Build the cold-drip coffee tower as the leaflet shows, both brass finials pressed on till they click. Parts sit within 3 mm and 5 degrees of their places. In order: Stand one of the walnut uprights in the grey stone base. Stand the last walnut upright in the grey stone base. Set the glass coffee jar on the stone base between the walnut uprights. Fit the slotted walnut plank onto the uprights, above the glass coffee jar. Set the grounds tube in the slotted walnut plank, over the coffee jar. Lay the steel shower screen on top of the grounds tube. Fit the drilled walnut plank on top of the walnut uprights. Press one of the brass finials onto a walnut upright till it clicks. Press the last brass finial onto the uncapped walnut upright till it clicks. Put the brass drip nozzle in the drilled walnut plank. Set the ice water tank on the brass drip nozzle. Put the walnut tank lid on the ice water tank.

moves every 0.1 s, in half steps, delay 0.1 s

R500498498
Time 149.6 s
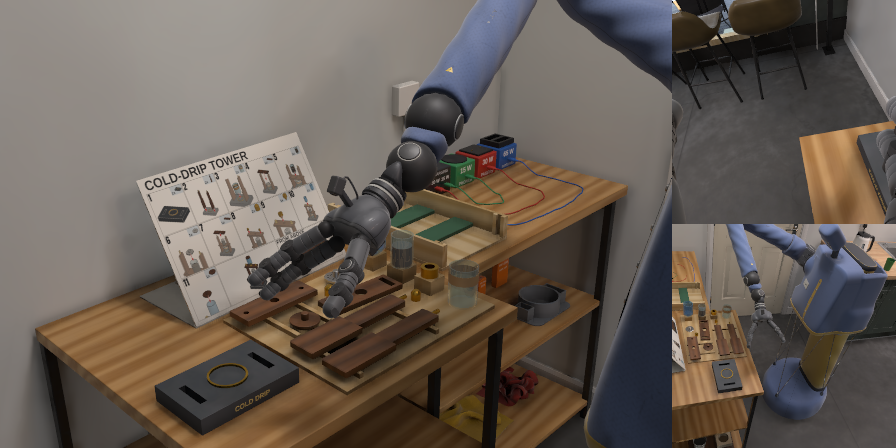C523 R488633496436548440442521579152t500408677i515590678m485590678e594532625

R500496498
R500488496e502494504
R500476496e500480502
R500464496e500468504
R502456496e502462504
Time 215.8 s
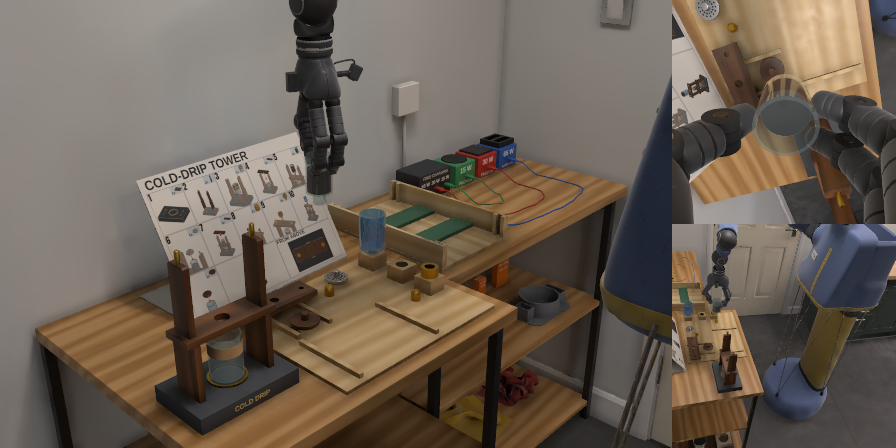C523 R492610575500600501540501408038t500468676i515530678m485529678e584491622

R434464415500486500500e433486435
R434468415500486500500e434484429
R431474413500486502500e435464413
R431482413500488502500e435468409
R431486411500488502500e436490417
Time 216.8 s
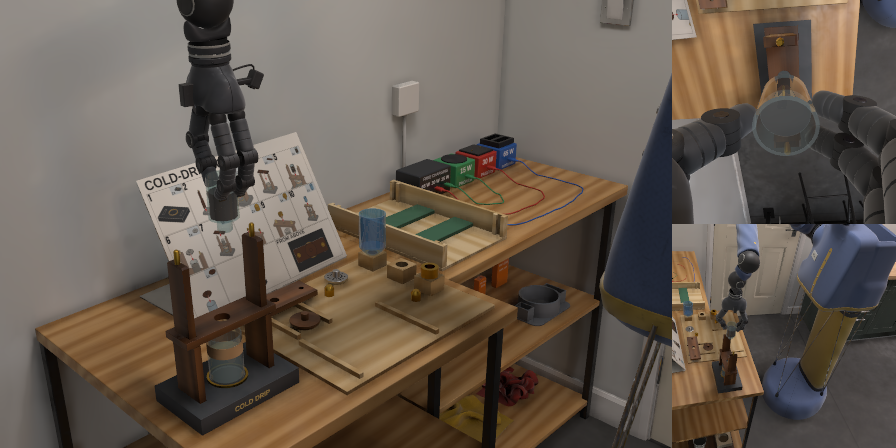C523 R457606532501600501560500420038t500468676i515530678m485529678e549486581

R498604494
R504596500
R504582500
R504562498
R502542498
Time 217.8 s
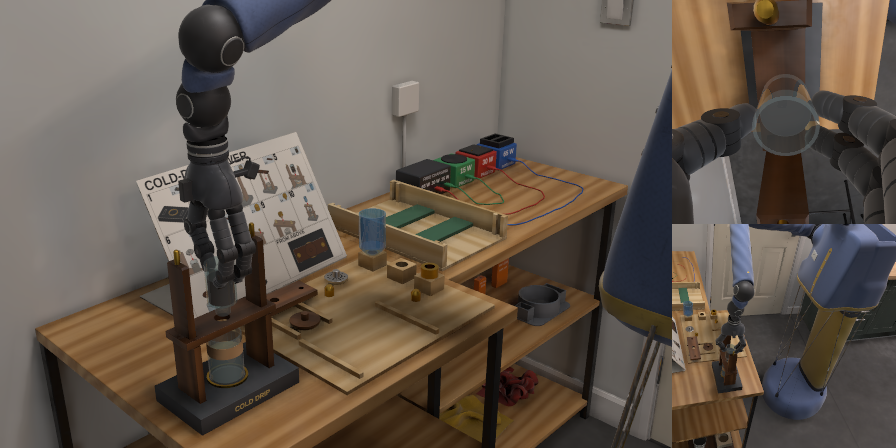C523 R455638529500600501562501421038t500468676i515530678m485529678e541509581

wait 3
R498502500
R496508502
R498512500
R500512498
R500516498
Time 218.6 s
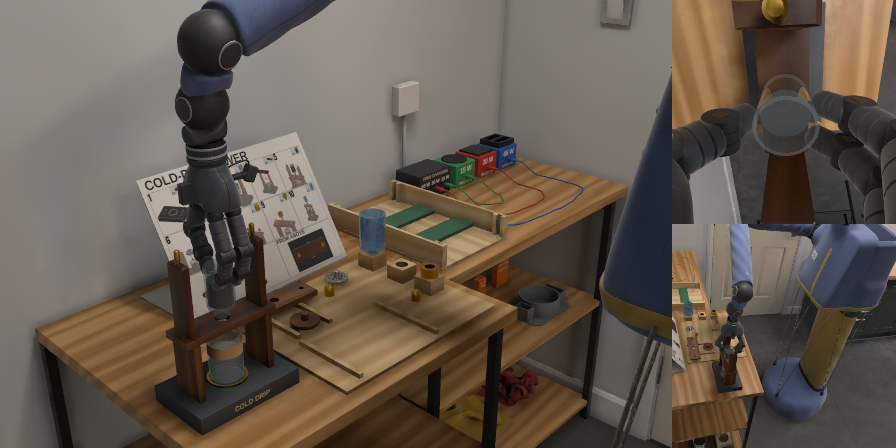C523 R454640530500600501562501421038t500468676i515530678m485529678e540510581

R502522498
R502522498e494518496
R502518498e496512496
R500510498
hold
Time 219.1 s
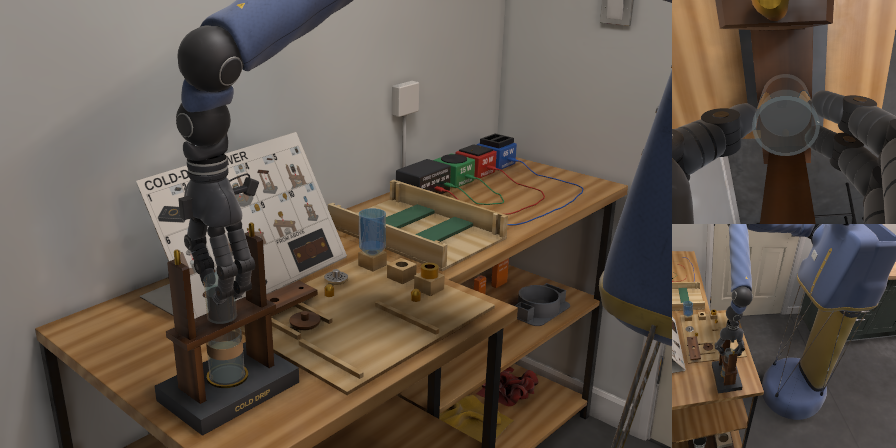C523 R454646530500600501562501421038t500468676i515530678m485529678e539513581

hold
Rt500512497m500490498
Rt500503502i500499502m500500502
Rt500479507i500521506m500522506
Rt500455505i500538507m500547504
Rt500446499i500545501m500544501
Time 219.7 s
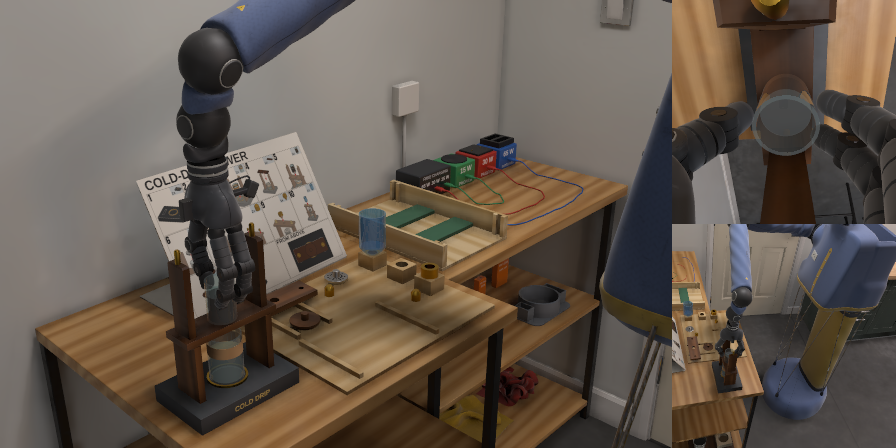C523 R454646530500600501562501421062t500457682i515542683m485541683e539513580

Rt500462494i500532496m500538495
Rt500481494i500525493m500522494
hold
R502498498
R502494498t500503499i500498499m500497499
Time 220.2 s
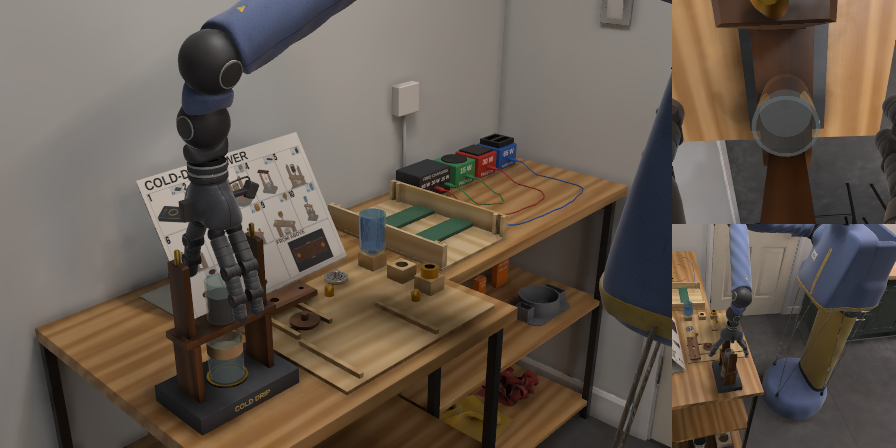C523 R454647530500600501562501421152t500409677i515589679m485589678e539514580

R502472498t500511500i500489500m500488500
R502446498t500512500i500489500m500488500
R502418502500496500500t500511500i500490500m500489500
R506400506500494500500t500507499i500490499m500489499
R513396521500494500500t500506500i500490500m500489500e529430513
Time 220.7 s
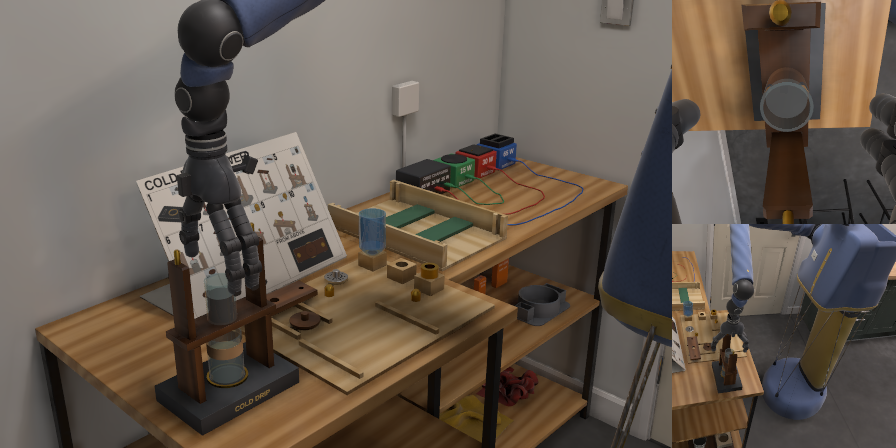C523 R454634530500600501563501422129t500423677i515575679m485574678e541507581

R520404541500494500500t500506500i500489500m500489500
R531430564500492498500t500507500i500488500m500488500
R542458586498490498500t500508500i500489500m500488500
R547488596498490498500t500508500i500489500m500488500
R547510598500490498500t500508500i500488500m500488499e547498560
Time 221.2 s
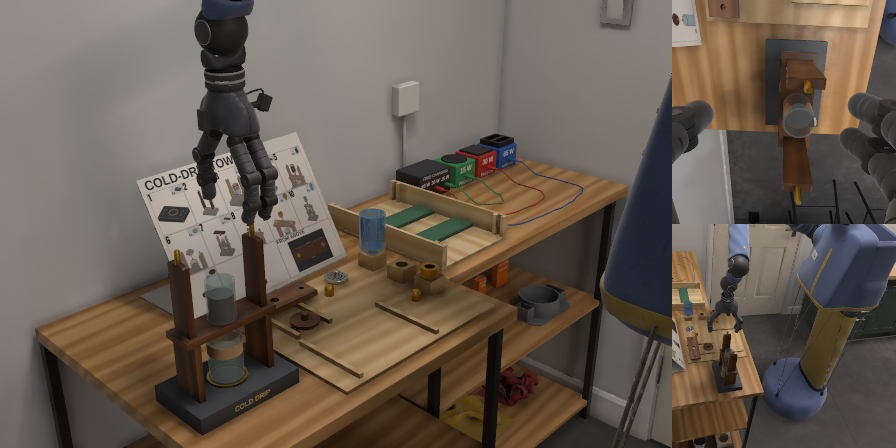C523 R462616546499600500569501427101t500434677i515558678m485556678e553492591

R547528594502490498500t500509499i500489497m500488493e543506554
R545536588500490498500t500509499i500488491m500488488e541514554
R542544586500490498500t500509500i500487485m500487484e539522552
R542548584500490500500t500510499i500488486m500489489e535526548
R542554584502490500500t500512491i500490491m500490494e534530546
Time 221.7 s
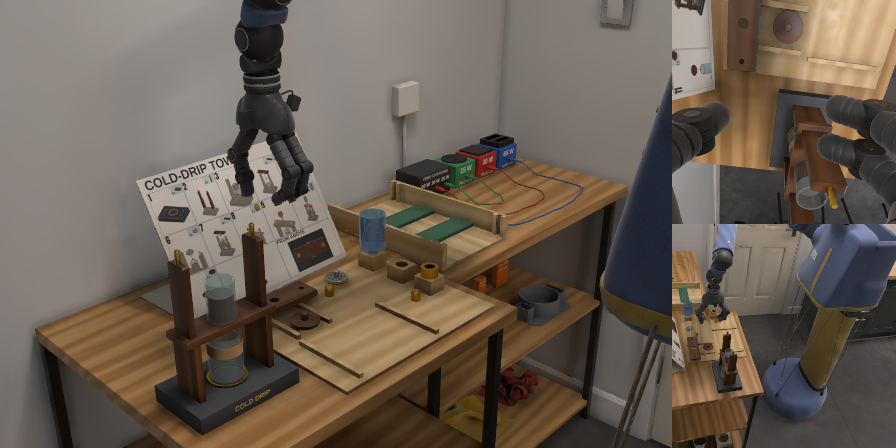C523 R474625572501600500575499434066t500447676i515537666m485535663e565493607

R540554582502490500500t500512487i500490496m500491498e532530542
R540562580500490500500t500512485i500493499m500494500e530538543
R538562576500490500500t500511490i500494499m500495500e526536537
R538566576500490500500t500509495i500495500m500495500
R536566574500490500500t500506499i500495500e530558543
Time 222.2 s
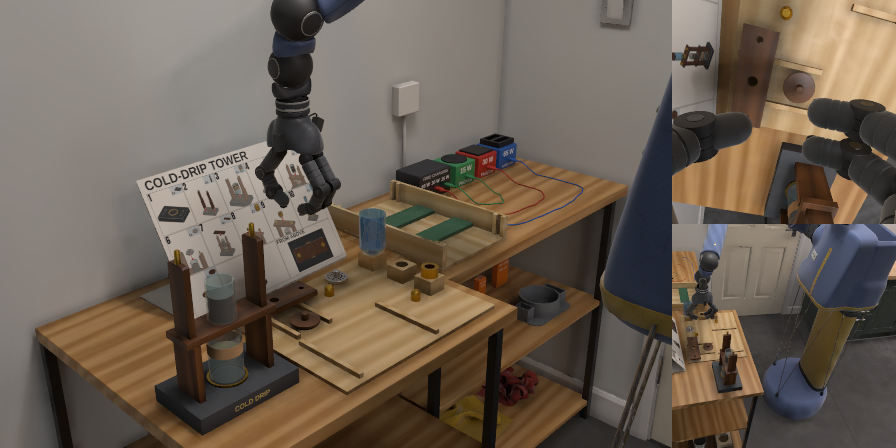C523 R484641594501600500581499442035t500467659i515525660m485524660e575500619

R536570572502490500500t500505500i500497500e532576546
R536570570502490500500t500507500e530572541
R534574568500490500500t500504499i500499499m500499499e530582539
R533576564500492500500t500502500i500499500m500500501e530580535
R531582558502494500500t500501500i500498500m500498500e519570523
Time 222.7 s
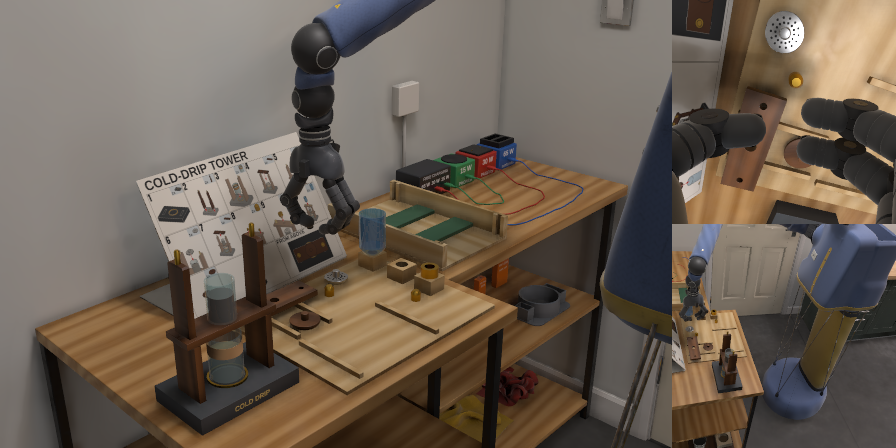C523 R493661614501600499586498450023t500476658i515521660m485521660e584517630

R524576547502494500500t500504499i500496499m500496499e505554510
R518564531502494500500t500502500i500501500m500501500
R509546516m500502500
R504522504i500502501
R500504498
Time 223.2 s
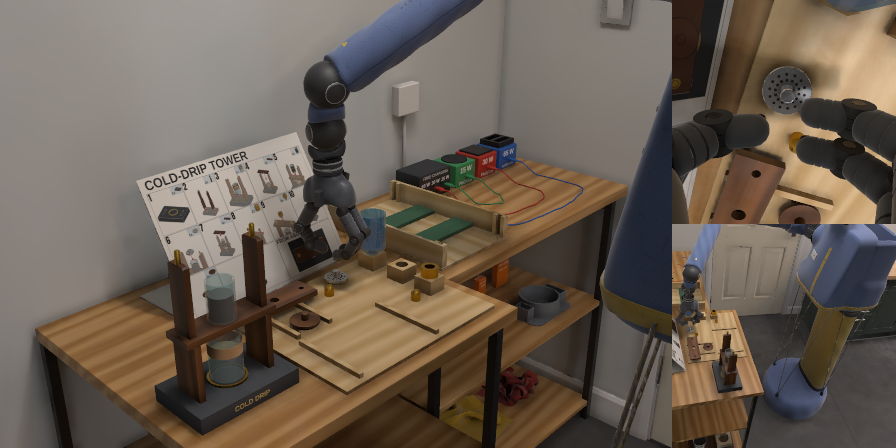C523 R498679624502600499588498453020t500478658i515520660m485520660e586530634

hold
hold
R500496498
hold
hold
hold
R500496496
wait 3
R502514498
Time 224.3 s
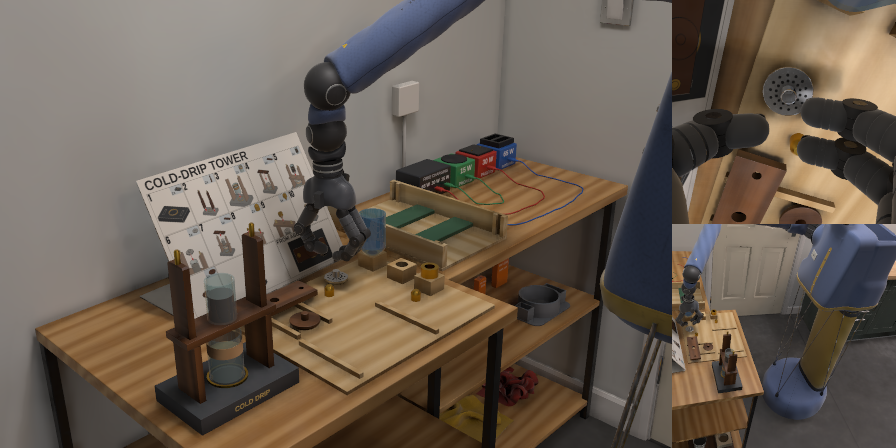C523 R497679624502600500588499453021t500478658i515521660m485521660e586531634

R504532496e502544506
R506544496e504562506
R504546498500500500500
R502538496
R500522496
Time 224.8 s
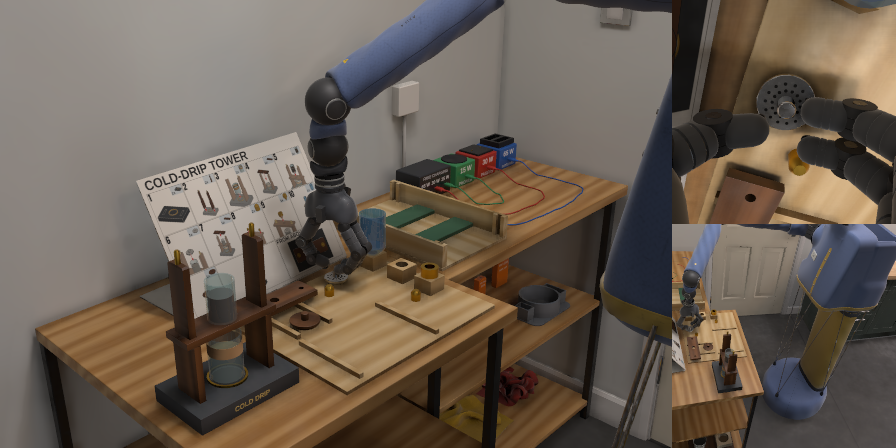C523 R498688624502600499588498453021t500478658i515521660m485521660e587540634

R502510496
hold
R500498498
hold
R500498498
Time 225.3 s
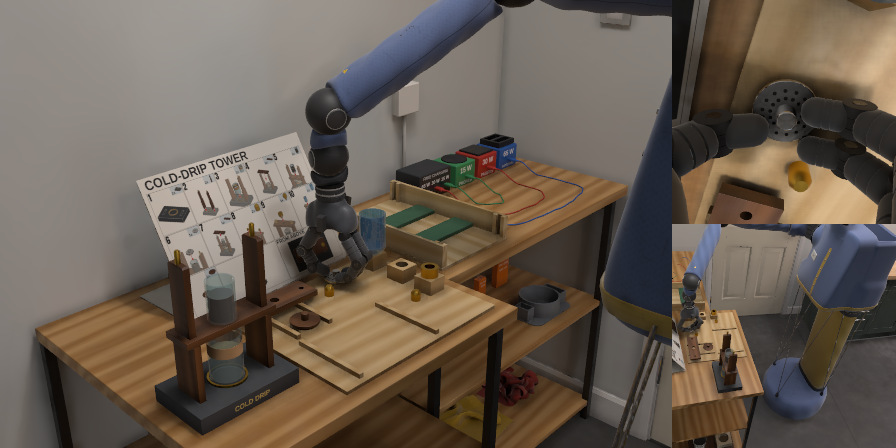C523 R498691624502600499588498453020t500478658i515521660m485521660e586542634

hold
hold
Rt500499501
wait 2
Rt500505500i500495500m500495500
hold
R502500498i500495500m500495500
Rt500503500i500499500m500495500
Rm500495500
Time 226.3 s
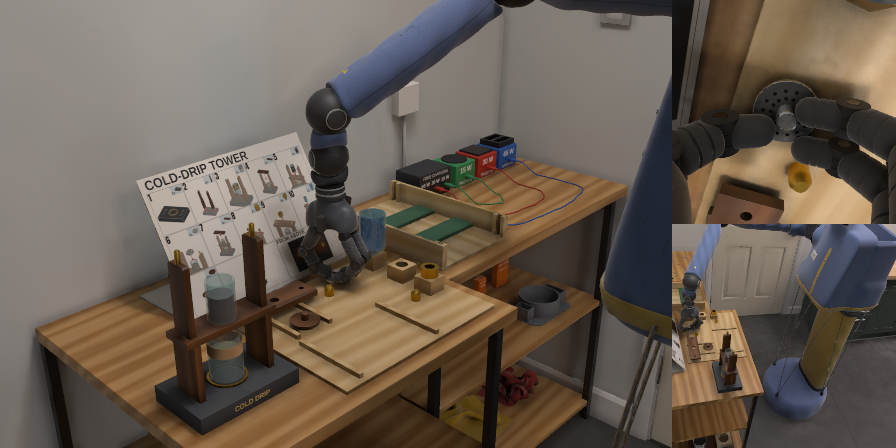C523 R498691624502600500588498453011t500483658i515516660m485516660e586542634

Rt500503500m500495500
Rt500503500m500495500
Rt500504500m500495500
Rt500499500i500499500m500501500
Rt500500499i500497498m500501499
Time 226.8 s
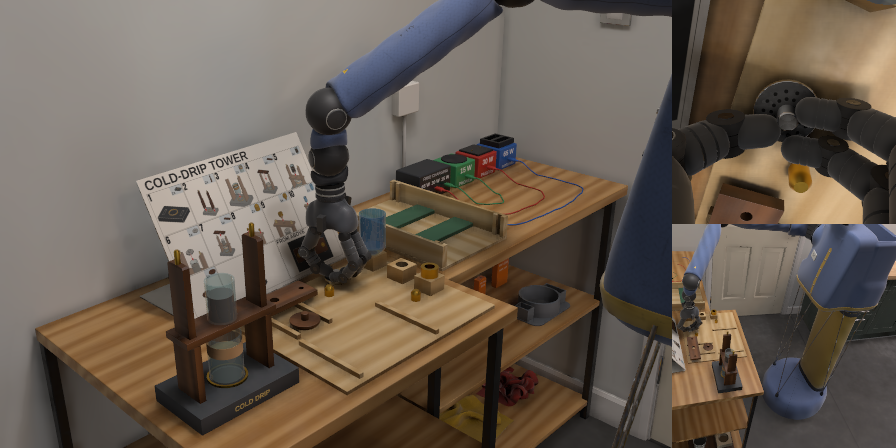C523 R498691624502600500588498453004t500486658i515517660m485509660e586542634

R500488496m500500499
R498468494t500502499i500496499
R493446484500498500500i500497500
R488430471500496500500m500499500
R482420455500494500500
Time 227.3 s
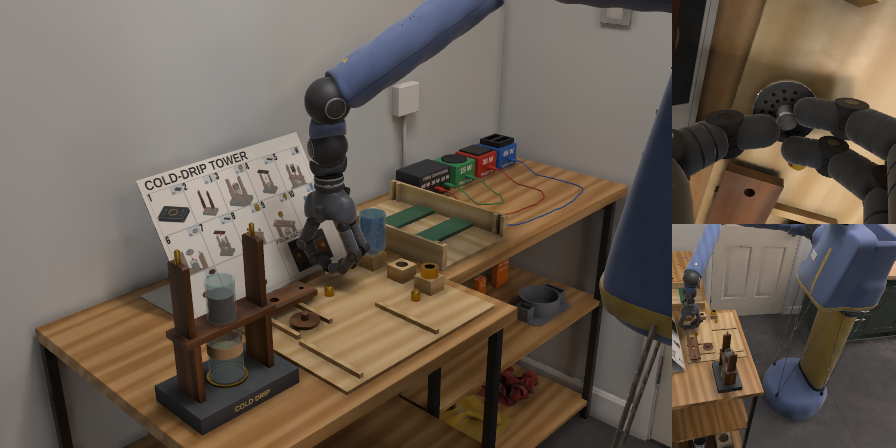C523 R497684622501600499589499454004t500485658i515516660m485509659e587539634

R473414445500494500500i500497499m500499500
R471416437500494498500t500503499
R469418434500494498500e471454477
R468420432500494498500e471452475
R468422428498494500500e467458472
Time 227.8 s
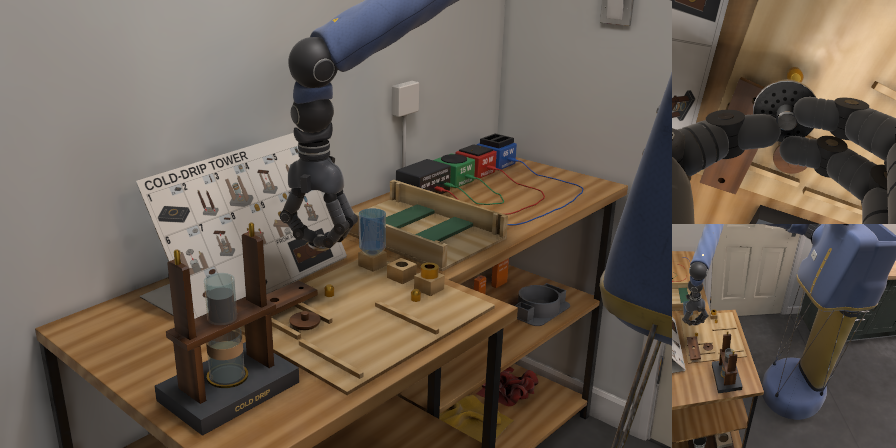C523 R490662607501600500591499459004t500486658i515516661m485508659e583526631

R468424430500494500500
R466424426500492500500
R466426424500492498500
R466430424500494498500
R464430422498494500500
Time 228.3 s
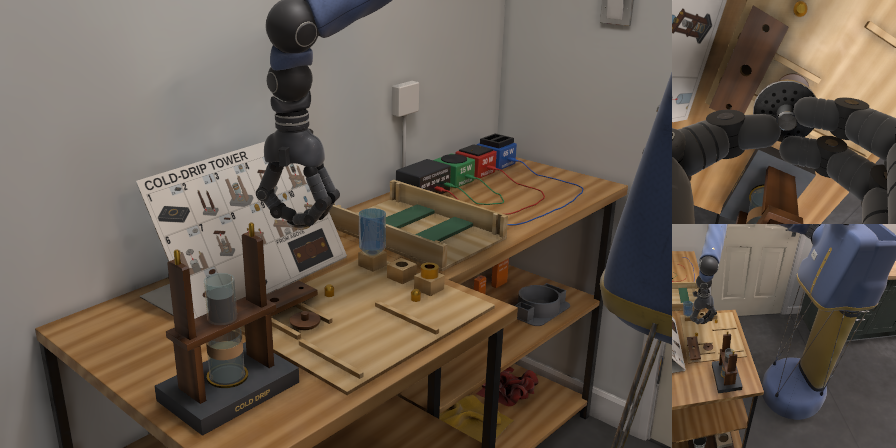C523 R482643588501600500594499465004t500486658i515516661m485508659e575514623

R464436422498492500500
R464436420500492500500e457464450
R464440418500492498500
R461440412500492500500
R462446414500494500500
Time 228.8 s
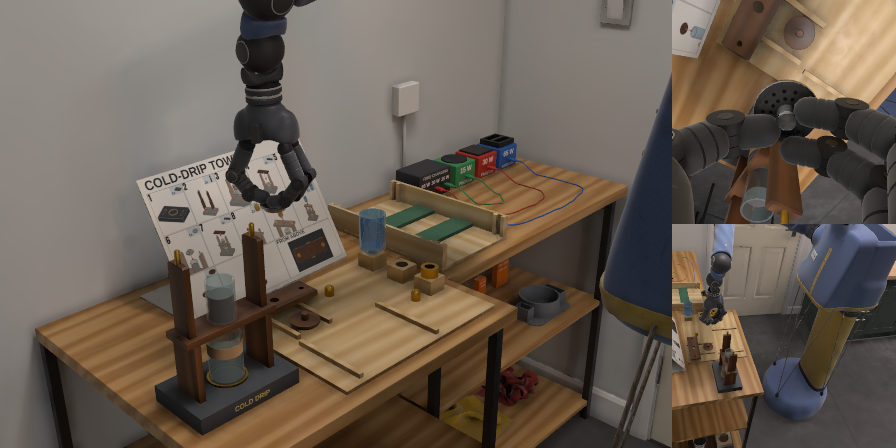C523 R472626567502600500596498472004t500486658i515516661m485508659e565504611

R459454412500494500500
R457460408500492500500
R457474404500492500500
R457492402500494500500e444502427
R461520412500494500500
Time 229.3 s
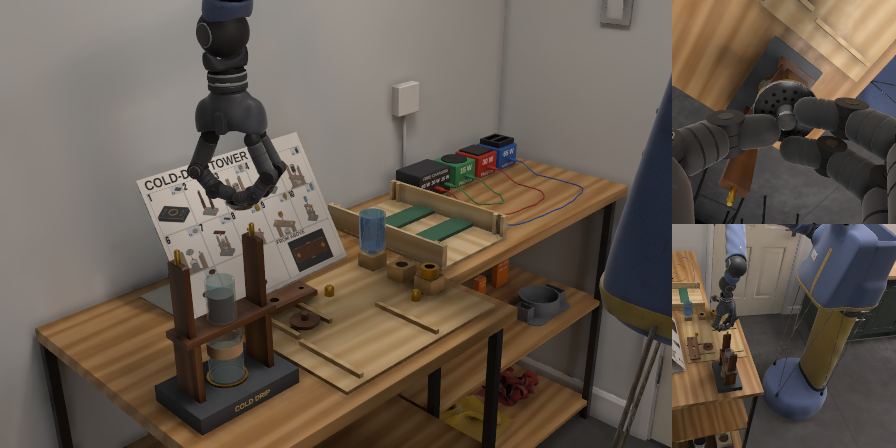C523 R461617543502600500598498478004t500486658i515516661m485508659e553499595

R468552426500494500500
R477572449500496502500
R486574469500496502500
R495564486
R502552496500498502500
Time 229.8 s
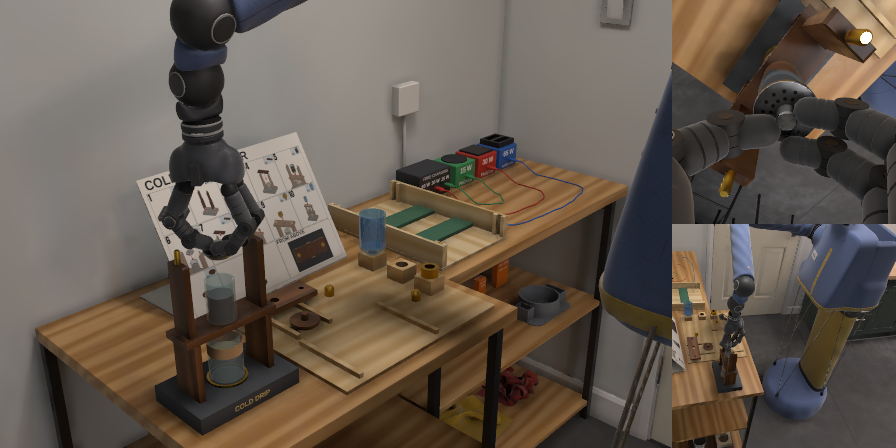C523 R454633528502600500598498482004t500486658i515516661m485508659e541508582

R502532498500498502500
Ri500496498m500499500
hold
hold
R502498498
hold
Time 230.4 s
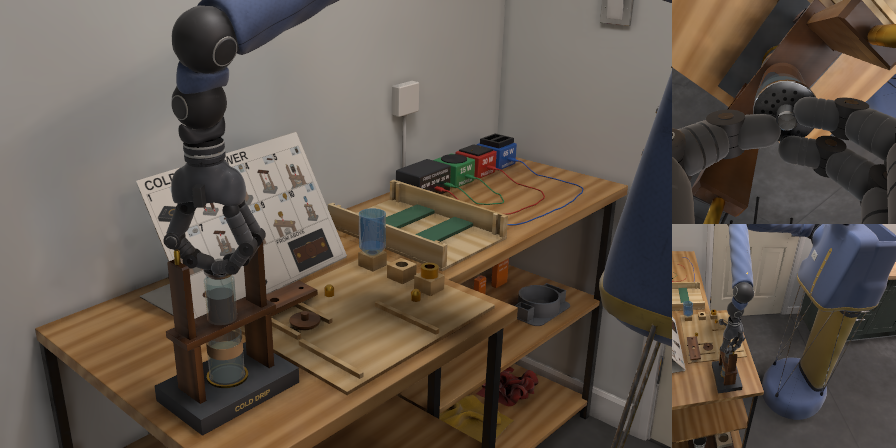C523 R455639528502600500599498483003t500486658i515516660m485507659e540513582

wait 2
R500502500
R498506500
R498510500
R500512498
R502514498
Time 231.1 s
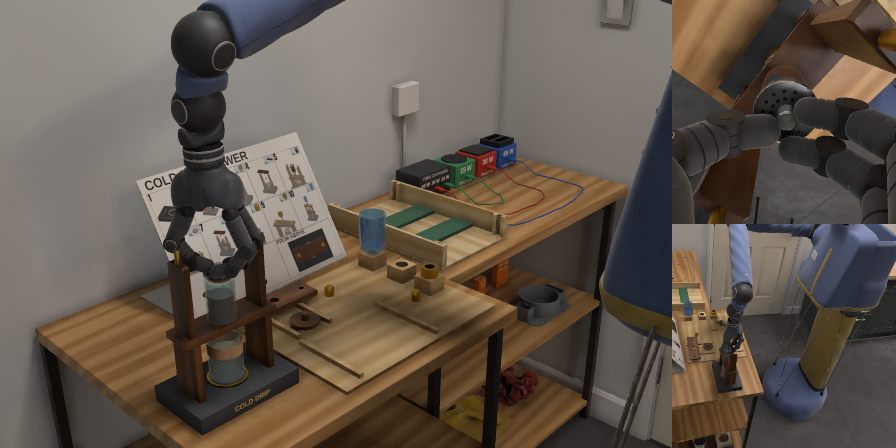C523 R454641528502600500599498483003t500486658i515516660m485507659e540514582

R502512498
R502506498
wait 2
Rt500501500i500498499
R502498498t500500501i500499500
Rt500498500i500502500m500502500
Rt500497500i500503500m500503500
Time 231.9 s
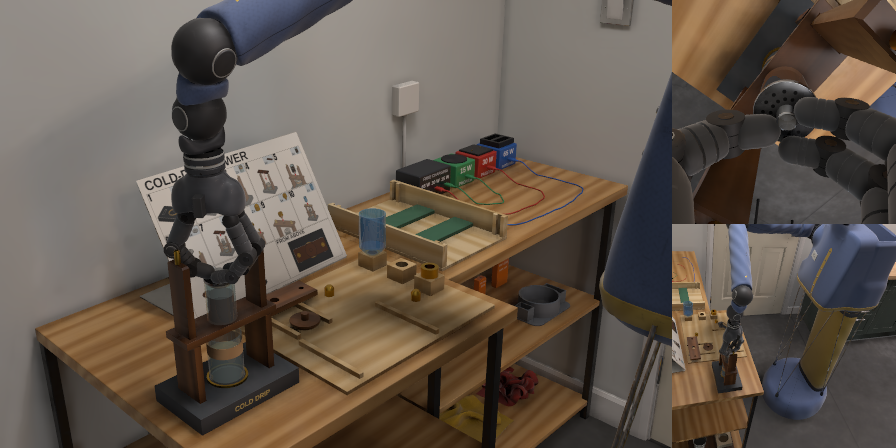C523 R454643528501600500599499483003t500486658i515516660m485507659e539516581

Rt500496500i500504500m500505500
Rt500491501i500508500m500512500
Rt500489502i500510500m500512501
R500494498t500490501m500510501
R500476498t500493501i500502500m500505501
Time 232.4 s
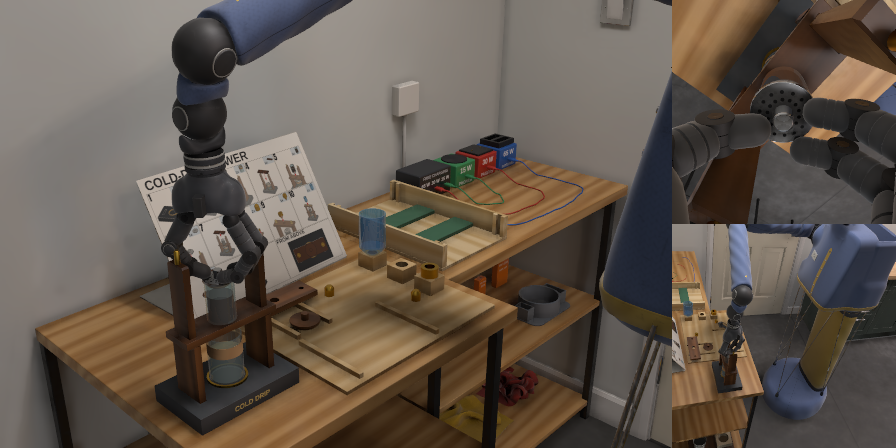C523 R454643528501600500599499483021t500477659i515524660m485518659e539516582

R500456498t500498500i500497500
R502446498t500503499i500496500
R502450498e504472496
R502470498t500503500i500498500e502480494
R500488498
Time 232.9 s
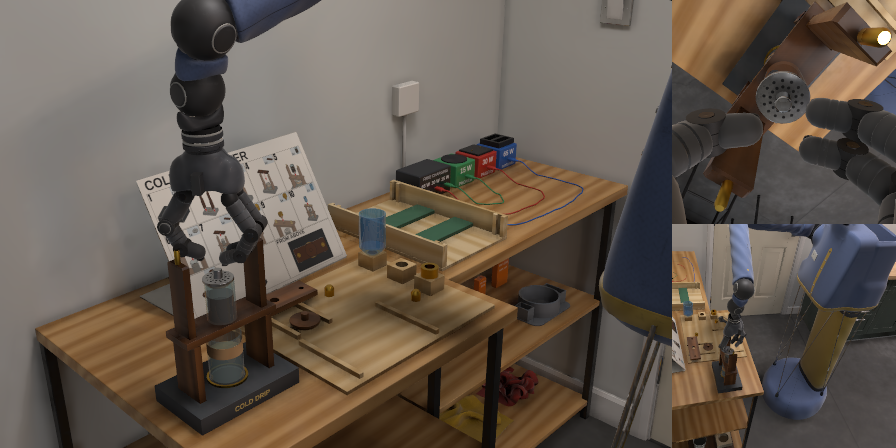C523 R454633528501600500599499483027t500474658i515524660m485522660e541510582

Rt500501500
hold
hold
Rt500492507i500508507m500508507
Rt500473518i500529518m500529518
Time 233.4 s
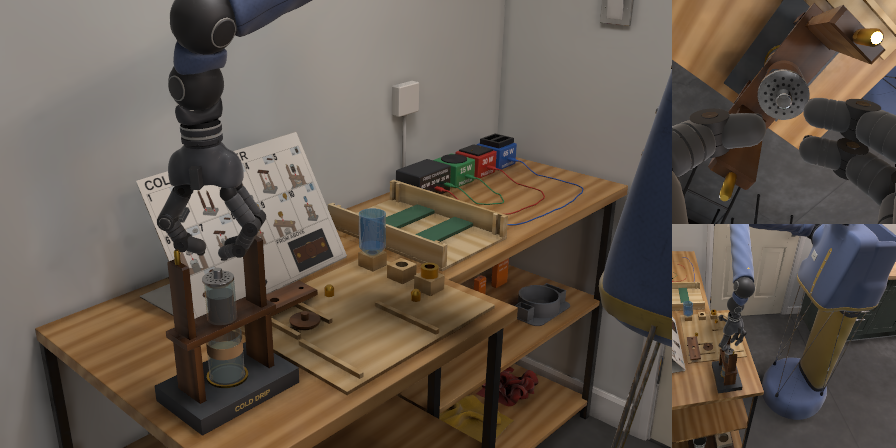C523 R454632528502600500599498483025t500476659i515523660m485523660e541508581

Rt500454520i500552519m500552519
Rt500445510i500556509m500556509
hold
Rt500479496i500517497m500518497
hold
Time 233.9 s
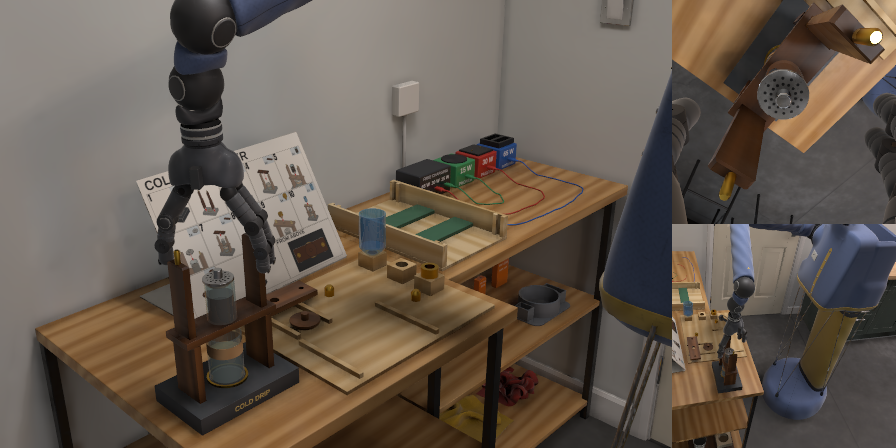C523 R454632528502600500599498483147t500415679i515585680m485585680e541508581

hold
R502472502500502500500t500503500i500497500m500496500
R505446510498506502500t500512500i500489500m500488500
R510426532498510502500t500512500m500489500
R517422557496514502500t500510499i500490499m500490499
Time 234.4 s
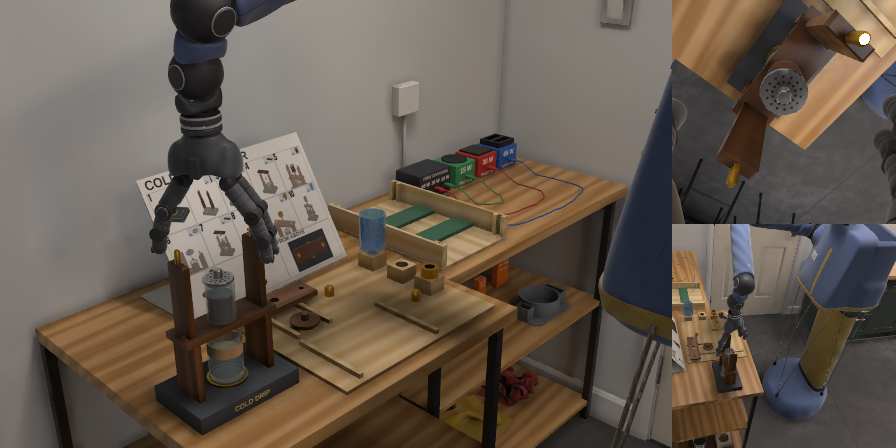C523 R454627529501600500598499481148t500414677i515585679m485584679e543505583

R520436581496516504500t500507499i500490499m500490499
R523462599496518504500t500506500i500490500m500489500
R525490605494518504500t500506500i500489500m500488500
R525510605494518504500t500506500i500489500m500488500
R525530601496518502500t500507500i500489500m500488500e549526566
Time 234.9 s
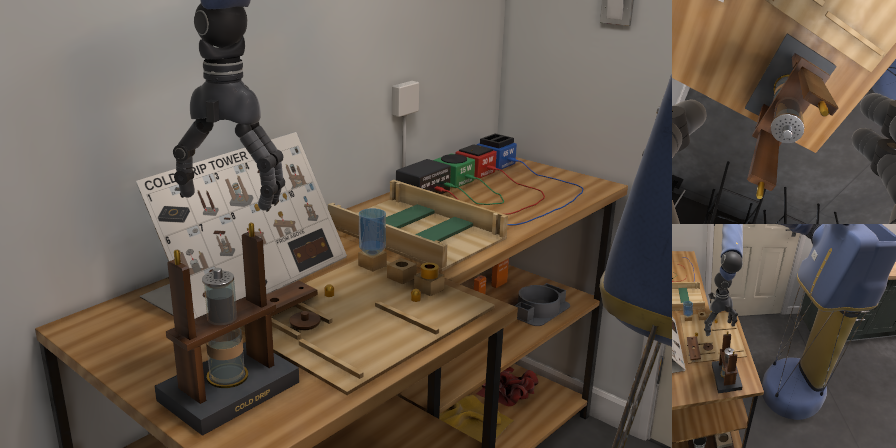C523 R459614551497600496594502467117t500428677i515568678m485567678e557500601

R523542597496520502500t500508500i500489500m500488500
R521556591494520504500t500508500i500489500m500488500
R520566585494520504500t500509500i500488500m500489500
R520574577496520504500t500509500i500495500m500495500
R517580567496518504500t500509500i500495500m500496500
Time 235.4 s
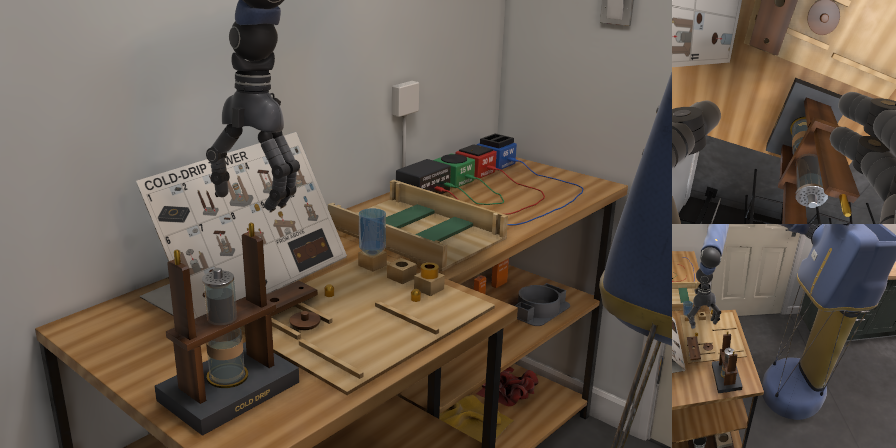C523 R464627577493599491587502451087t500440677i515550678m485548678e570510618

R515590559494518504500t500509500i500497500e526570535
R513596549494518504500t500499500i500499500m500499500
R512600541494518504500t500506499i500493499m500494499
R510602530496518502500t500503500i500499500m500499500
R507602522496516502500t500505500
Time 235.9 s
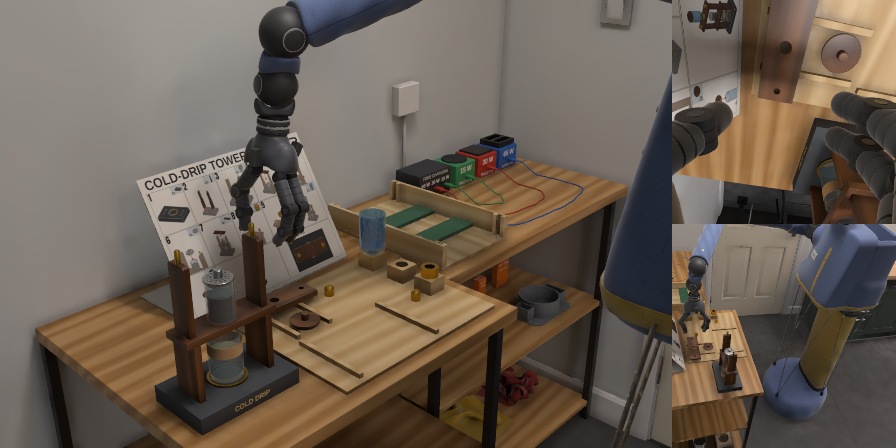C523 R468652593488598487577501437074t500448677i515545678m485544678e578528628

R505598512496512504500t500503500i500502500e502572506
R502578506498510502500
R502552500498506502500m500501500
R500526496
R502506498
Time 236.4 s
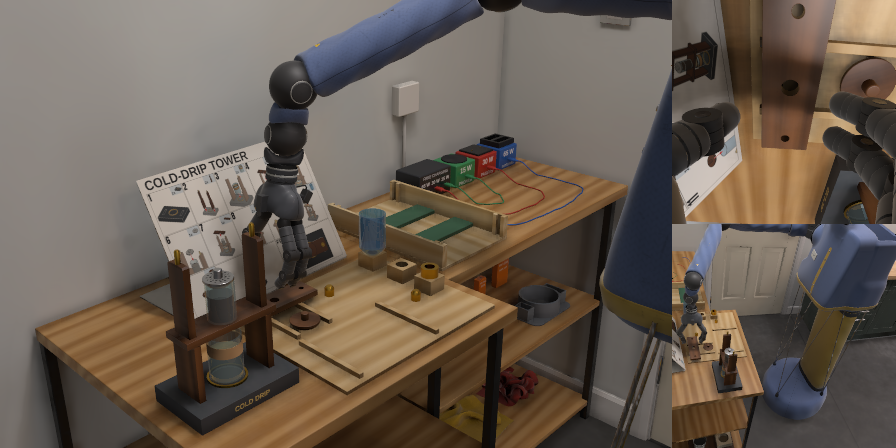C523 R469675597486598485570500429068t500454676i515545678m485544678e579544629

hold
hold
hold
hold
R498496496
hold
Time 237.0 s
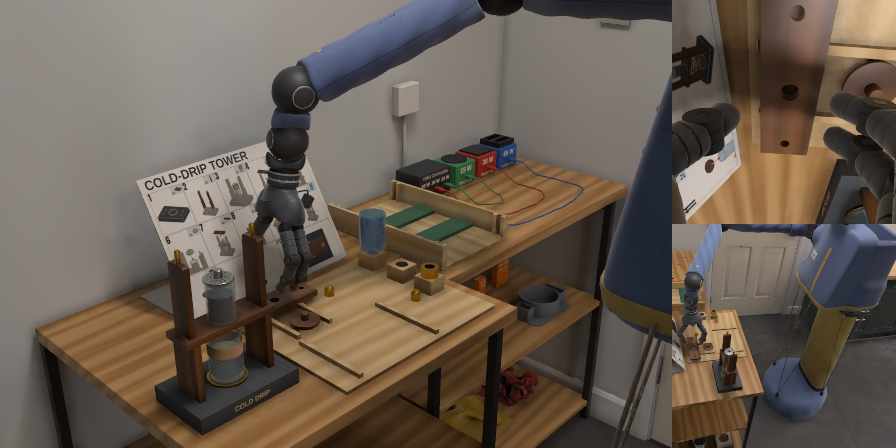C523 R469676597485598485570500429068t500454676i515545678m485544678e579545629

hold
hold
R502514498
R502532498
R502546496
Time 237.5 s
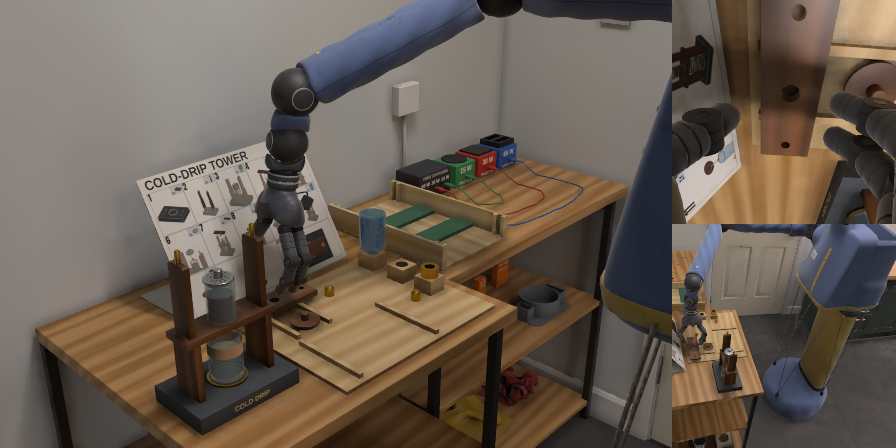C523 R469678597485598485570500429068t500454676i515545678m485544678e579546629

R502544496
R502536498
R502524498
R502512498
hold
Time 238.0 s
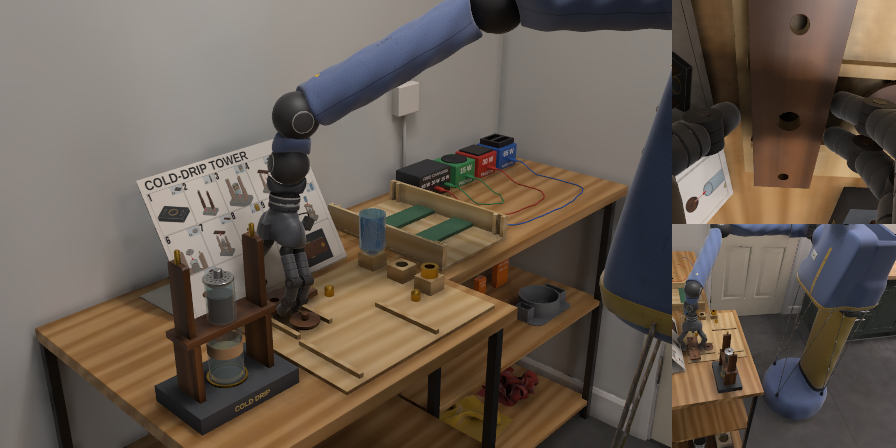C523 R469688597485598485570500429068t500454676i515545678m485544678e578553627

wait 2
Rt500504500i500496500m500496500
Rt500505500i500495500m500495500
Rt500505500m500495500
Rt500505500i500495500m500495500
Rt500505500i500495500m500495500
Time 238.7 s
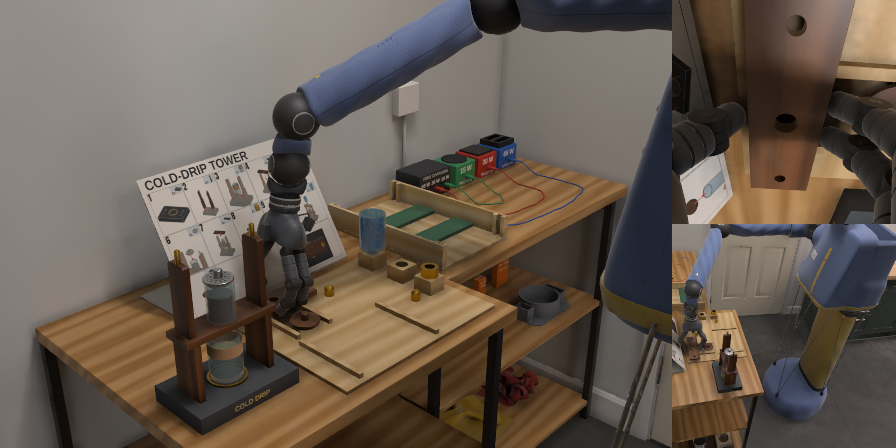C523 R469688597485598485570500429059t500459676i515541678m485540678e578553627

Rt500505500i500495500m500495500
Rt500501500i500499500m500499500
Rt500510498i500493499m500493498
Rt500520494i500486497m500485496
Rt500526492i500480495m500480495
R500494498
R500478496t500525492i500479495m500479495
R498458494
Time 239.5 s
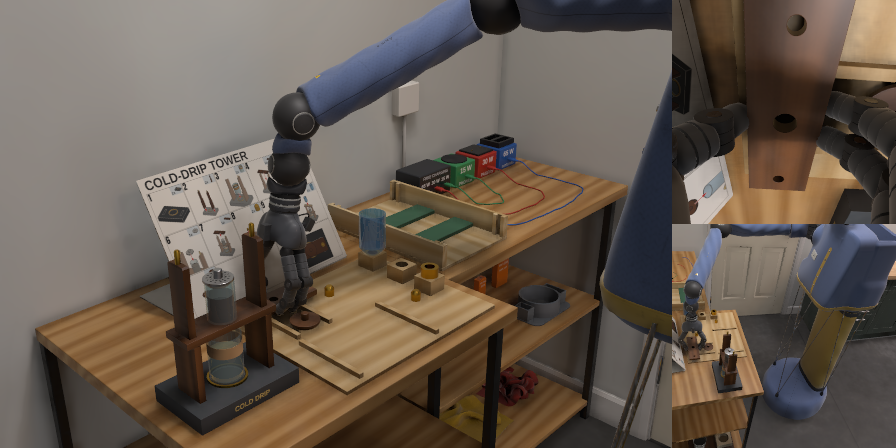C523 R469688597485598485570500429052t500463676i515538678m485537678e578553627

R493436486
R487422477e490458497
R476410463e479452489
R469408452
R465404444
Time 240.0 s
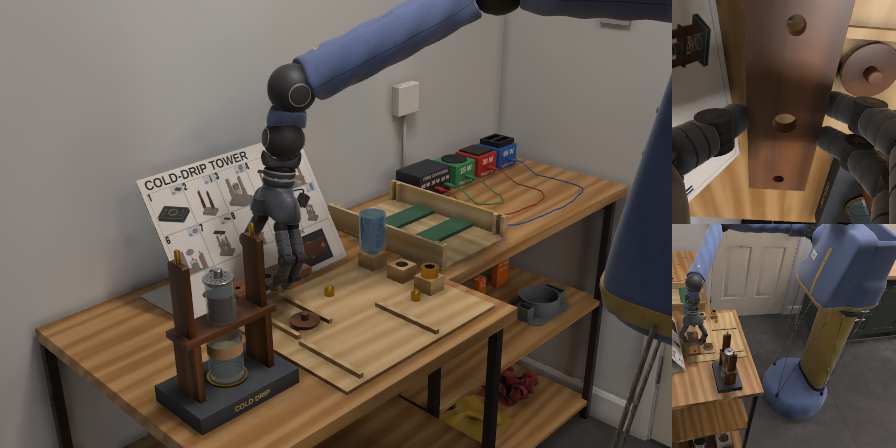C523 R466672592485598485570500429052t500463676i515538678m485537678e577543628

R465408440e467454474
R463412438e462456468
R463410436e462454466
R462414432e462456464
R464418430
